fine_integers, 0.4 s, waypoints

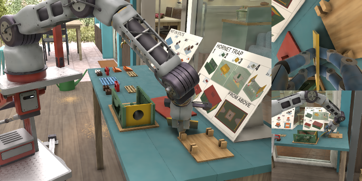R 894 298 57, -34 53 -78, 44 -64 -63, 0, tips 19 -6 145, 18 7 146, -18 7 146, -18 -7 145. Base. Camera 1406 -369 466, -71 62 -34, 66 75 0
89425,29785,5724,-23670,-7229,2433,0,1865,-633,14529,1842,727,14629,-1842,695,14575,-1842,-682,14521,0,0,0

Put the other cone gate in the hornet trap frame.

87950,29808,10092,-23665,-7227,2436,0,1857,2999,11778,1842,-4254,9859,-1842,-4098,10094,-1842,4076,10166,0,2,1
